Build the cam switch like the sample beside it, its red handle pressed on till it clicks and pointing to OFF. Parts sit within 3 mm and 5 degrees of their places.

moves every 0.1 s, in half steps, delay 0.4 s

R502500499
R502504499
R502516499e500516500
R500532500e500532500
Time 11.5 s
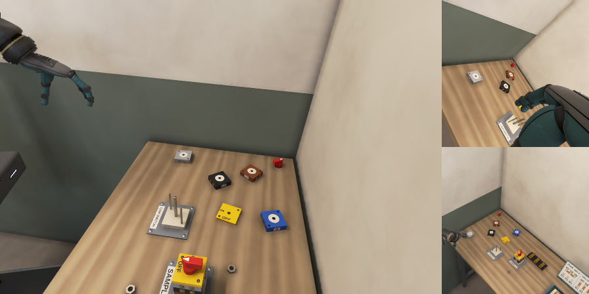C535 R415567388500600500599500517081t513490603i518589604m503590605e313524366

R500548500e500546500
R500560500e500550500
R502558499e500550500
R502552499e500550500
R502548499e500550500
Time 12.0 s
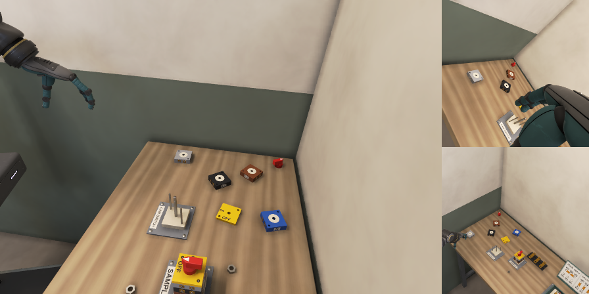C535 R415569388500600500599500517081t513490603i518589604m503590605e313526366

R501548498e500550500
R501548498e500550500
R501548498e500550500
R502550499e500550500
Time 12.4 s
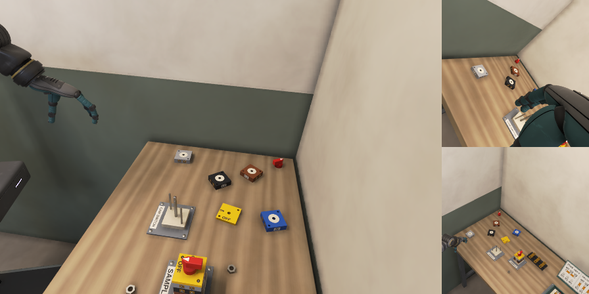C535 R415580388500600500599500517081t513490603i518589604m503590605e313535366

R502546501e500550500
R502534501e502548501
hold
hold
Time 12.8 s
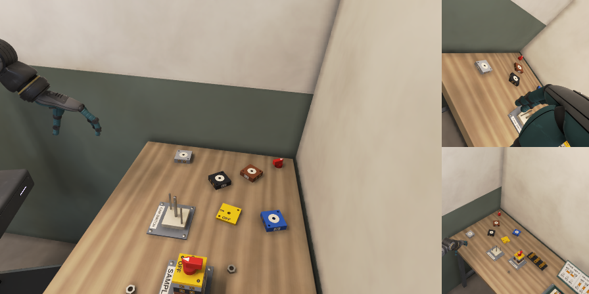C535 R415589388500600500599500517081t513490603i518589604m503590605e313544366

hold
R501502498
hold
hold
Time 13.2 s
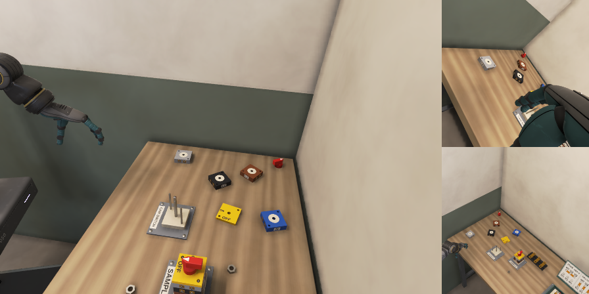C535 R415595388500600500599500517081t513490603i518589604m503590605e313552366

hold
B506501497
B516503491
B527504485
B538506479
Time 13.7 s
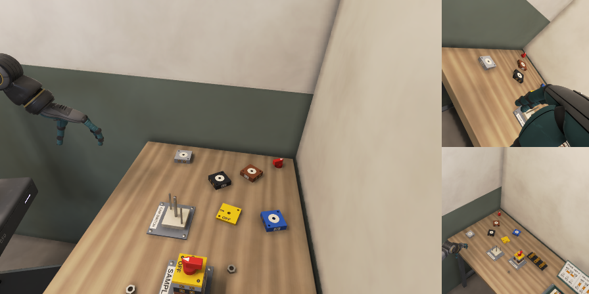C535 R415595388500600500599500517081t513490603i518589604m503590605e313552366

B547507474
B555508470
B561509467
B565509465
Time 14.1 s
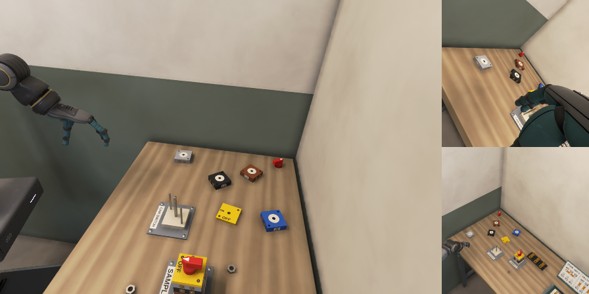C535 R421595387500600500599500514081t513490603i518589604m503590605e318552368

B567509463
B567509463
R502500498 B564509464
B560508467
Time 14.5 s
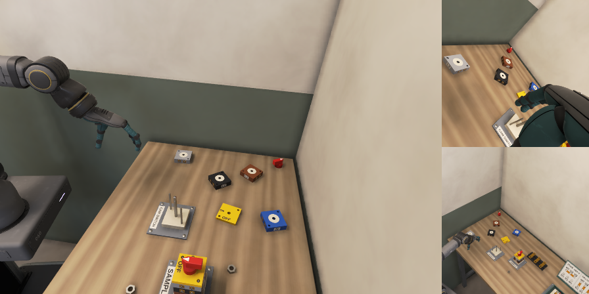C535 R444595384500600500600500506081t513490603i518589604m503590605e340552373

B554508471
B546507475
B536506480
B526504485
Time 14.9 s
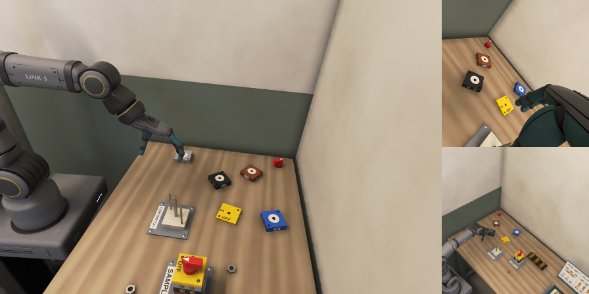C535 R473596377500600500600500495081t513490603i518589604m503590605e368552378

B515502492
hold
hold
hold
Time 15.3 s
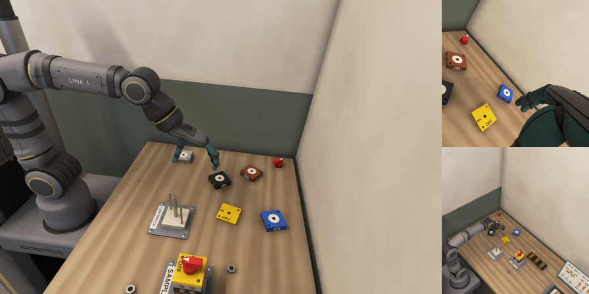C535 R493596371500600500599500487081t513490603i518589604m503590605e388552379

hold
hold
E495507
E478529
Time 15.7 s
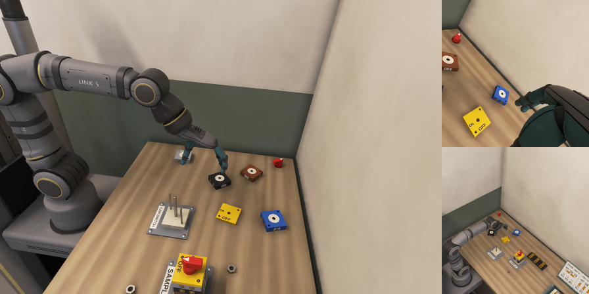C535 R496595369500600500599500486081t513490603i518589604m503590605e392552379

E454560
E435585
E431591
E444574
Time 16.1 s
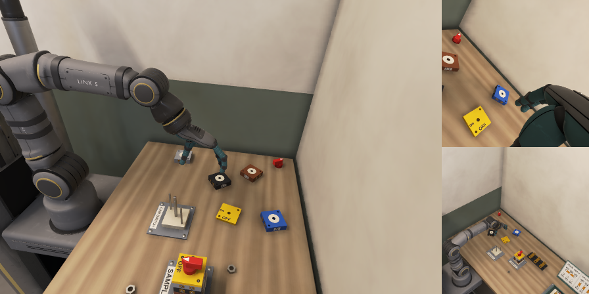C535 R496595369500600500599500486081t513490603i518589604m503590605e392552379

hold
hold
hold
hold
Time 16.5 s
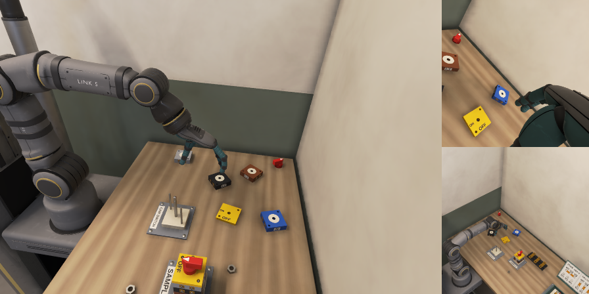C535 R496595369500600500599500486081t513490603i518589604m503590605e392552379

hold
hold
hold
R511508511500494500500t500505501i500495501m500495500
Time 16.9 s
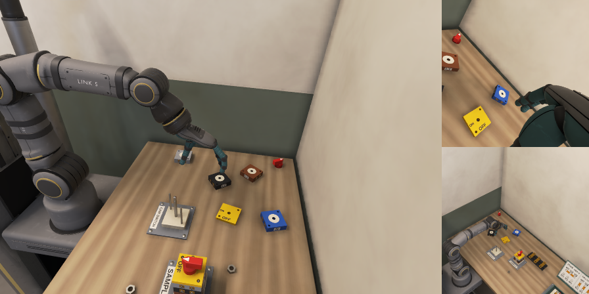C535 R496595369500600500599500486081t513490603i518589604m503590605e392552379

R525520525500484500500
R544536547500470500500m500495500
R560550562500460500500t500505501i500498501m500499500
R573560577500452500500t500501500i500499500m500499500
R579566583500448500500i500499500
R581568587502446499500
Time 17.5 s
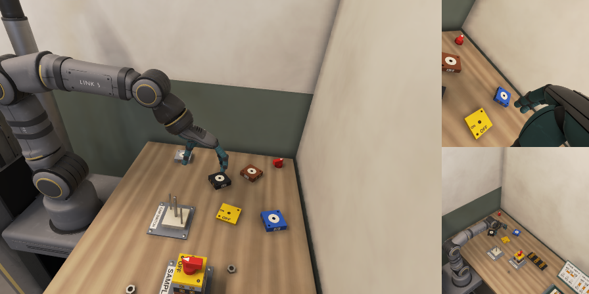C535 R498597371500600500599500490080t513493604i518585605m503586605e393552379

R581570589502446499500t500499500
R581568589502446499500i500501500
R581564589502446499500
R581558587502446499500
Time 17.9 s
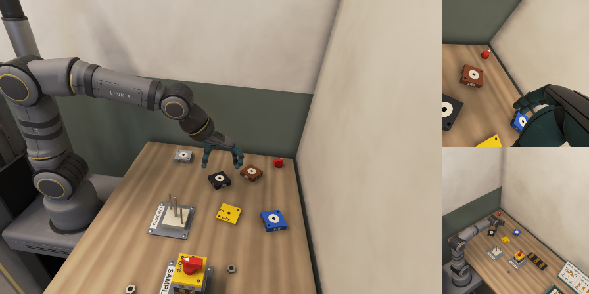C535 R509607384500600499599501517075t513496605i518583606m503584605e406551378

R577552582502450499500
R562542566501460497500
R544530547501472497500
R523514526501484497500
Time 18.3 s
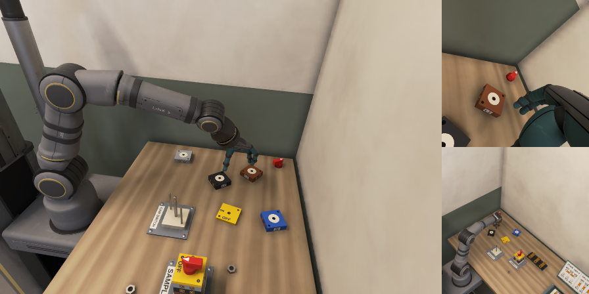C535 R524619400499600499587501549077t513495604i518584606m503584605e426556379

R511504511
hold
hold
hold
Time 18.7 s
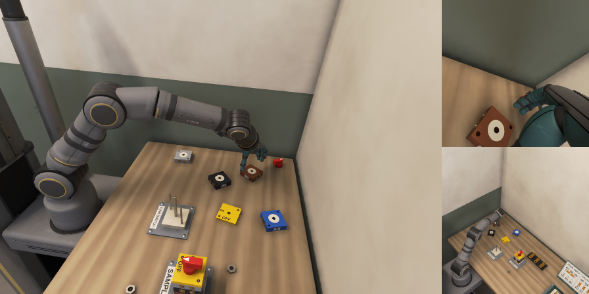C535 R535627412499600499572501570077t513495605i518584606m503584605e443566381

hold
hold
hold
R499498496
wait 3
R500516496
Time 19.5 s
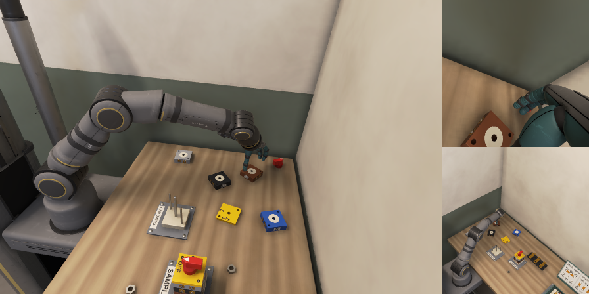C535 R537628414500600500570500572077t513495605i518584606m503584605e444567381

R500534496501498502500
R499548496
R499548496
R499532496
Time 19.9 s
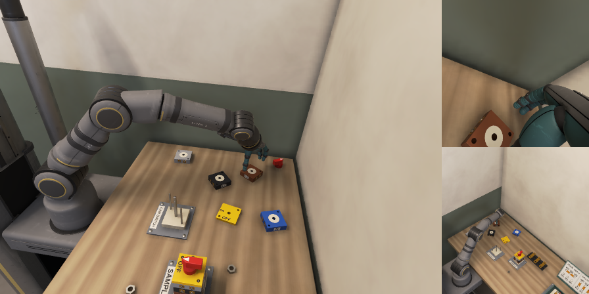C535 R537628414500600500570500572077t513495605i518584606m503584605e444567381

R499516498
hold
hold
hold
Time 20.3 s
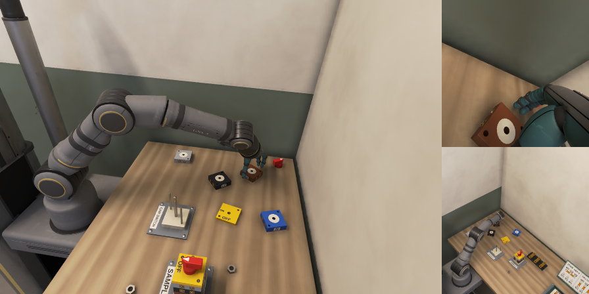C535 R536635413499600500569500572077t513495605i518584606m503584605e446568380

Rt500503500i500498500m500497500
Rt500508500i500492500m500492500
R498498501t500512500i500489500m500488500
Rt500511500i500490500m500488500
Rt500511500i500490500m500488500
R499500498t500506500i500490500m500488500
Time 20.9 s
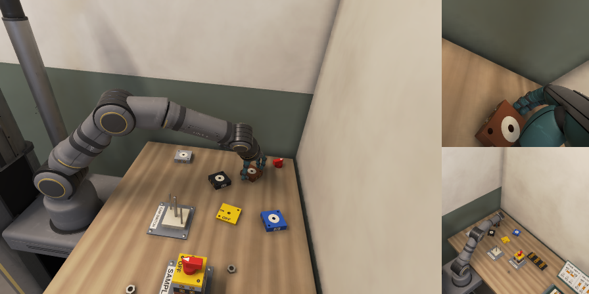C535 R536637413499600500569500572075t513496605i518583606m503584605e446569380

Rt500505500i500499500m500499500
Rt500517499i500495500m500498499
Rt501529495i500489498m500495498
R502498499t501530495i499485498m500491498
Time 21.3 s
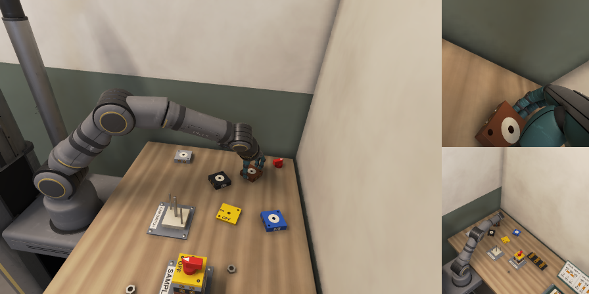C535 R536637413499600500569500572053t513506605i518572606m503571605e446569380

R499484498t502528494i499482497m500488497
R496466495500502500500m500487498
R477444479499510498500
R456434459500520500500m501488498
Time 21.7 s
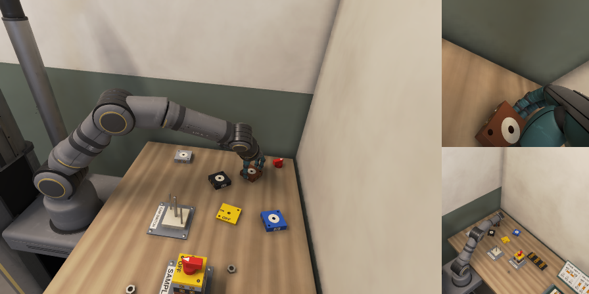C535 R536637413500600500569500572051t513508605i518571606m503572605e446569380

R433432438500532500500
R418438426500538500500
R412444420500542500500
R409448419501542502500
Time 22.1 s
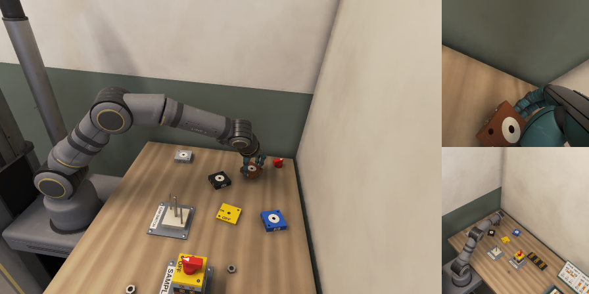C535 R535632412500600500570500571050t513508605i517571605m503571605e444566380

R410448417501544502500
R408448417499544503500
R408448417499544503500
R408450416499544503500
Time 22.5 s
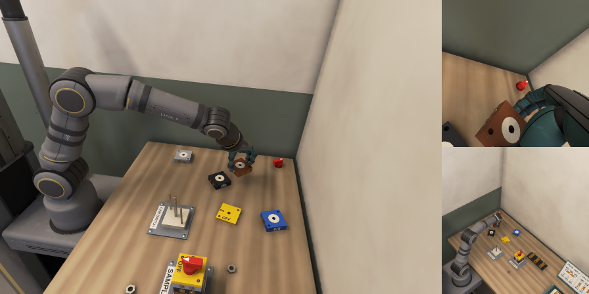C535 R522621401501600500584499554050t513508604i517571605m503571605e425556378

R407462414501544502500
R407476414500546500500
R410500417500544500500
R417518425499540503500
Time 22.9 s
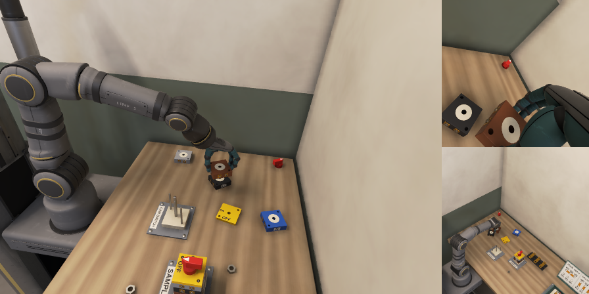C535 R505611386500600500595500530050t513508604i517571605m504571605e404551378

R436526439499532503500t500528494m500489498
R456522457499522503500
R475514475499512503500
hold
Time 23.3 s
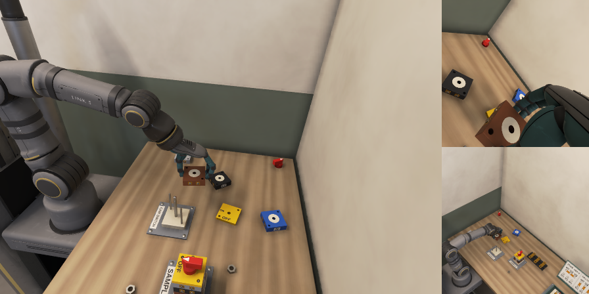C535 R489607371501600501600499503050t513508604i517571605m504571605e386553381

hold
hold
hold
hold
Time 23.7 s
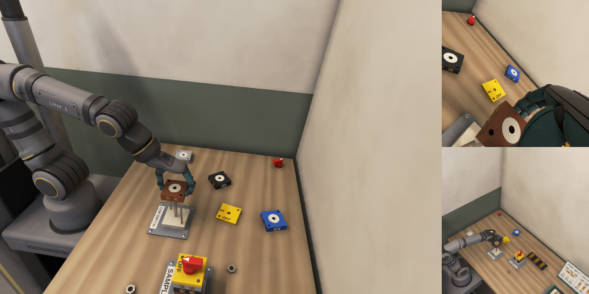C535 R479611363500600500599500487050t512508604i517571605m503571605e378556384

R504500499
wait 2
R502500499
Rt502528495i500483498
hold
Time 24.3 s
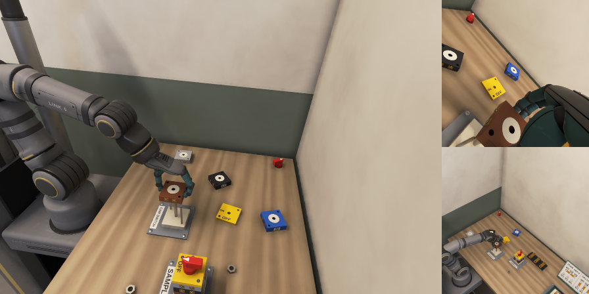C535 R479611362499600500599501487050t512508604i517571605m503571605e378556384

hold
R502502499
R502506499
R503510501498502501500
R503512501
R503514501
R502514499497500499500t503529494
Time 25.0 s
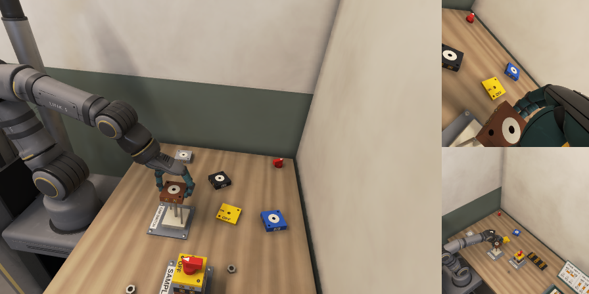C535 R479611362499600500599501487050t512508604i518571605m503571605e378556384

R502514499
R502512499
R502512499
R502512499
